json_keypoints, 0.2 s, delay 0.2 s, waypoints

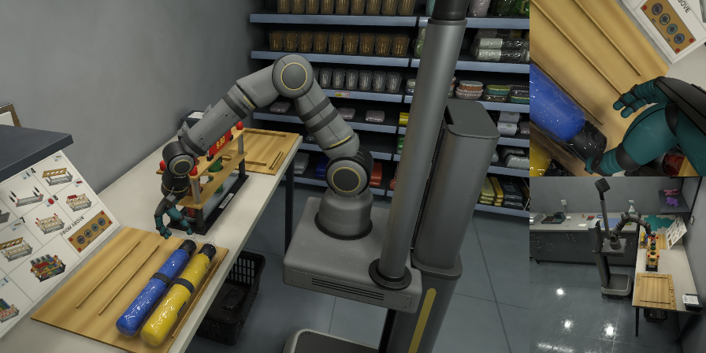R 460 160 939, -37 1 -93, 93 -1 -37, 61, tips 13 3 105, 18 76 105, 4 76 105. Base. Camera 15 769 1524, 27 -82 -51, -95 -31 -2
{"arm": {"points": [503.5, 159.3, 1050.5, 422.2, 160.5, 953.6, 497.1, 159.6, 924.1], "thumb": [12.5, 2.8, 104.8], "index": [18.1, 75.9, 105.4], "middle": [3.6, 75.9, 105.4]}, "base": [0.0, 0.0, 0.000]}

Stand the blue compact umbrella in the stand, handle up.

{"arm": {"points": [507.0, 161.2, 1047.9, 424.9, 162.3, 951.5, 499.9, 161.1, 921.4], "thumb": [12.5, 2.2, 104.7], "index": [17.2, 75.1, 105.1], "middle": [3.9, 76.7, 105.4]}}
